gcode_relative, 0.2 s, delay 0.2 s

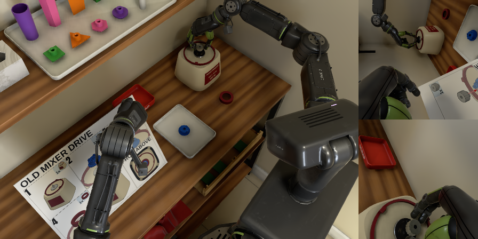R 589 -427 165, 1 0 -100, 85 53 1, 28, tips 16 25 125, 24 68 125, 7 68 125, -10 43 57, -22 42 51. L 516 61 304, 68 -8 -73, 11 99 0, 31, tips 15 -15 124, 15 -78 125, 6 -44 74, -10 -40 66, -21 -39 60. Base. Camera 65 409 1144, 33 -44 -84, -79 -61 1

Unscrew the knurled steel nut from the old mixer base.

T1 G91 G1 X0.3 Y0.3 Z-0.5 A0.3 B0.1 C-17.3 S34.0
T1 M100 (ring) 0.0 -0.2 1.7
T2 G91 G1 X0.0 Y0.0 Z0.0 A0.0 B0.0 C0.0 S31.1
